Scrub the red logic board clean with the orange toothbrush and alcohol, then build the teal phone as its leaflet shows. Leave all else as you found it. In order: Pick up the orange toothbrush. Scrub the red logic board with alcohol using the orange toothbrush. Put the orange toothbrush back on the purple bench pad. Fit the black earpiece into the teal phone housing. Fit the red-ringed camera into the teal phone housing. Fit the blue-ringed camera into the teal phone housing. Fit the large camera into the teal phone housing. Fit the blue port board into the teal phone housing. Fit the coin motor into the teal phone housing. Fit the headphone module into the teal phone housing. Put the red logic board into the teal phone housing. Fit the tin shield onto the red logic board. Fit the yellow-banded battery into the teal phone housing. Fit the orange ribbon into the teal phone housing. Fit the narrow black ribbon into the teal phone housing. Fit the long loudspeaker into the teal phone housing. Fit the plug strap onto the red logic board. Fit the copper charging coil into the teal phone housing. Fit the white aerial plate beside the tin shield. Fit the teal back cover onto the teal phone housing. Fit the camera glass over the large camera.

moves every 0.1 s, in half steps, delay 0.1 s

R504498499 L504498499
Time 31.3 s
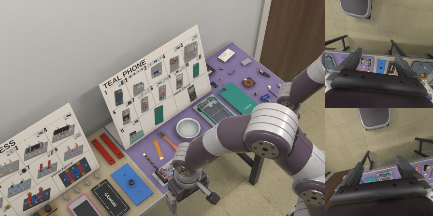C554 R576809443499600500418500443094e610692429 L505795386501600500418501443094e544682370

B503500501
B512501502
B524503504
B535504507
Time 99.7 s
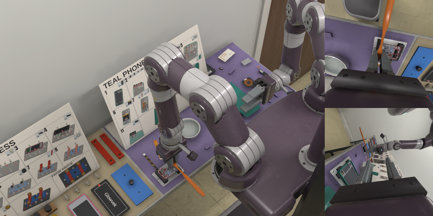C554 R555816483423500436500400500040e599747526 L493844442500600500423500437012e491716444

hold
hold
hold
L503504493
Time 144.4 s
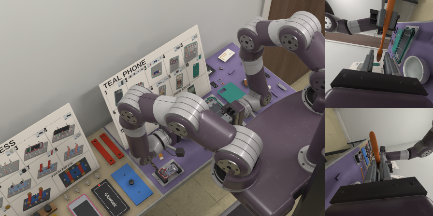C554 R525817456423500436500400500011e560750503 L514816474577500564500600500030e471747435

L495498493500500500509
L476498480
R502498498 L457496486508486511500
L439494509520462529500
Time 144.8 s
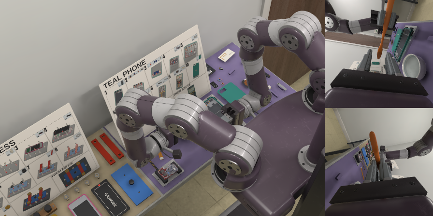C554 R525817456423500436500400500011e560750503 L511816472576500565499600501039e470747432

L426494526526446544500
L420498527524442552500
R492500501509506502500 L414502520515442558503
R471502505525514505500 L410504511505444562500
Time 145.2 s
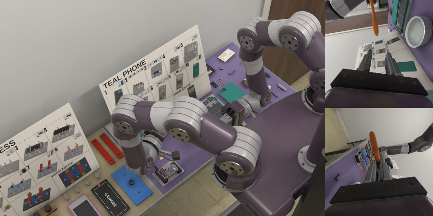C554 R525817456423500437501400499011e560750502 L494816476545508589464593510039e468743424

R449506508544522506500 L406506497496446566500
R433510512562528503500 L403510483486448568500
R424518516572532493500 L405514471476452566500
R423524522574534480500 L406516456465454563500
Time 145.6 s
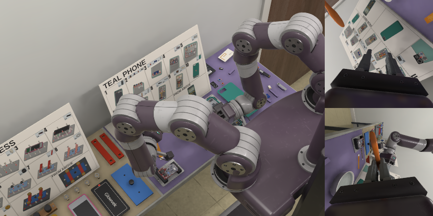C554 R512819458413517454501407464011e554743493 L473818475500524597425564484042e470736419

R432530527565534466500 L410518442456458559500
R442534529552538452500 L417520428445462553500
R456538525534536443500 L427524416435466543500
R472542511517530436500 L439526401427470534500
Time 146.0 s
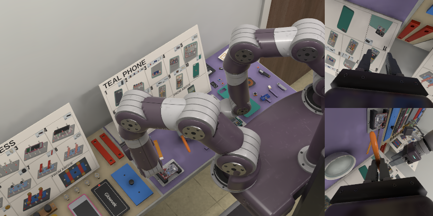C554 R497826463416554490466435432011e547728471 L454823461460547579417517447042e473728416

R486546499505520430500 L458526392422476521500
R497546486501508427500 L476524384421480504500
R505544483498500425500 L500524382426484485500
R511542484498496425500 L527522385432486464500
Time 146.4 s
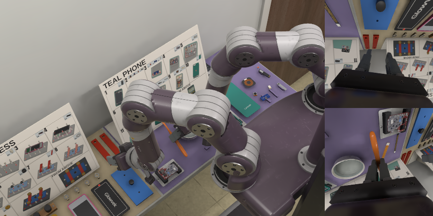C554 R493837463453588502432465435011e544720461 L446829437445574537425475438042e478717416

R514536487498496433500 L559516400447488445503
R515530491498498447500 L586506417464486429500
R513520494500498465500 L586496439477486431500
R510508498 L568488459484490448500
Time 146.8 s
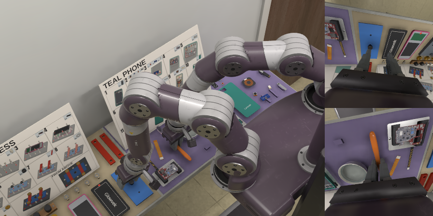C554 R495845460496600500425497434011e537727460 L459832417480598506422488439045e481707412

R506500501499500496500 L542490474492494469500
L520494488497498486500
R502498500 L507498497499500494500
hold
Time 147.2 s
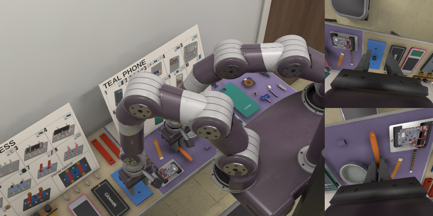C554 R496845460500600500425500434011e536730460 L466830413500600501422500437045e481704410

hold
hold
hold
hold
R502508500
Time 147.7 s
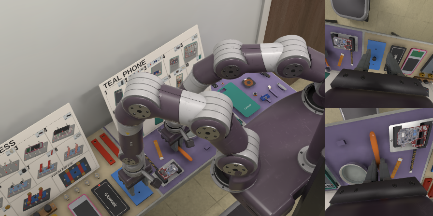C554 R496845460500600500425500434011e536730460 L466830413500600500423501437045e480704410

R504516497
R504518497
R504516497
R504510497
